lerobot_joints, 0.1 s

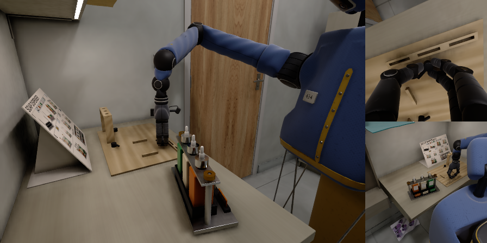R joints 120 46 -126 118 -69 12 71, 676 -292 30, 0 0 -100, 7 100 0, 11, tips 0 -16 176, 15 20 178, -15 15 177. Torso joints 558. Base. Camera 733 552 401, -17 -93 -31, -98 18 0
{"j1.pos": 120.3, "j2.pos": 46.4, "j3.pos": -126.1, "j4.pos": 117.7, "j5.pos": -68.8, "j6.pos": 11.6, "j7.pos": 71.3, "grip.pos": 7, "thumb_x.pos": 0.0, "thumb_y.pos": -15.9, "thumb_z.pos": 175.5, "index_x.pos": 15.2, "index_y.pos": 20.2, "index_z.pos": 177.7, "middle_x.pos": -15.2, "middle_y.pos": 14.7, "middle_z.pos": 177.0, "t1.pos": 557.9, "forward.pos": 0.0, "left.pos": 0.0, "turn_left.pos": 0.0}

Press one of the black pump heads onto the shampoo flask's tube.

{"j1.pos": 120.3, "j2.pos": 46.4, "j3.pos": -126.0, "j4.pos": 117.7, "j5.pos": -68.8, "j6.pos": 11.6, "j7.pos": 71.3, "grip.pos": 0, "thumb_x.pos": 0.0, "thumb_y.pos": 1.3, "thumb_z.pos": 167.7, "index_x.pos": 15.2, "index_y.pos": 3.4, "index_z.pos": 171.0, "middle_x.pos": -15.2, "middle_y.pos": 3.1, "middle_z.pos": 172.2, "t1.pos": 558.0, "forward.pos": 0.0, "left.pos": 0.0, "turn_left.pos": 0.0}
